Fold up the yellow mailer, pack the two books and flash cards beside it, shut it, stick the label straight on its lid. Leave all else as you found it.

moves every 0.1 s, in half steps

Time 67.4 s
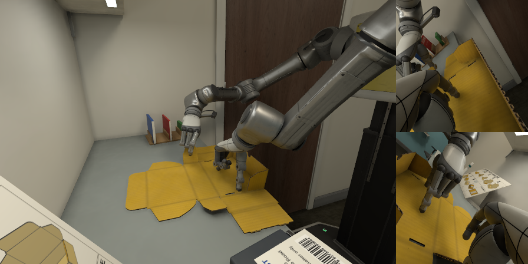C519 R492576413482593469498468405027t515520623i517579623m507547580r489544571e563535511 L522583386491600498543502410072t509510632i516389634m507453580r489456571e586473324

R511474453488516500500t501513497i502488496m500500497r500500497
R510486454484522500500t501518496i502484495m500500496r500500497
R508500460484528500500t501514496i502489496r500500497
R507510461487530501500t499504499i500499500m500500497r500500497
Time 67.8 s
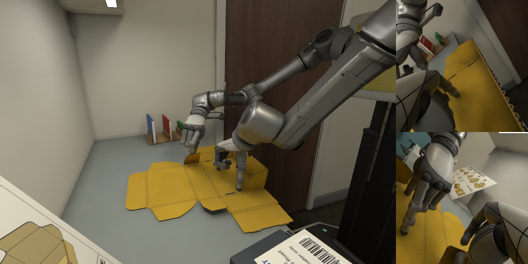C519 R493573404477590463482459410003t518536619i519564618m507547576r489544567e567541509 L522583386491600498543502410072t509510632i516389634m507453580r489456571e586473324

R509526462488528503500t498493503i498508505m500500502r500500504
R510540466486522504500t498491504
R508534479490514504500t498492504r500500504
Rt499495502m500500502
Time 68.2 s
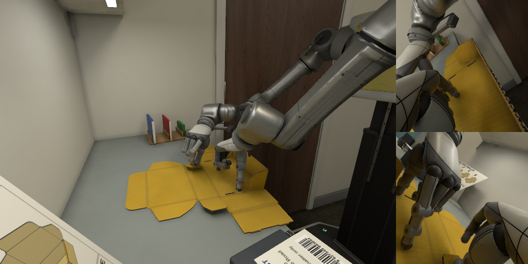C519 R495579398470587460472452417016t516527623i518572624m507547578r489543571e575553502 L522583386491600498543502410072t509510632i516389634m507453580r489456571e586473324

R500504500m500500503
R500504500498500501500m500500502
Rt500499500
Rt500501500
